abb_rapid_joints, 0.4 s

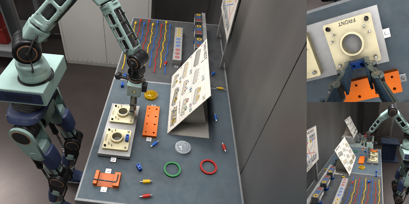R joints -25 40 -31 114 30 39 -25, 451 -6 77, -8 -1 -100, 1 100 -1, 27. Torso joints 452. Base. Camera 589 -889 1001, -4 71 -70, 99 9 4
MoveAbsJ [-24.6,39.6,-30.8,114.3,30.4,39.0,-25.4], vmax, fine, tool0;
g_MoveTo 26.7;
Set_torso [451.7];
Set_base [0.0,0.0,0.0];

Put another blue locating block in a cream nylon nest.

MoveAbsJ [-24.0,40.5,-30.0,114.2,31.0,38.1,-25.9], vmax, fine, tool0;
g_MoveTo 10.9;
Set_base [-0.2,0.0,0.0];
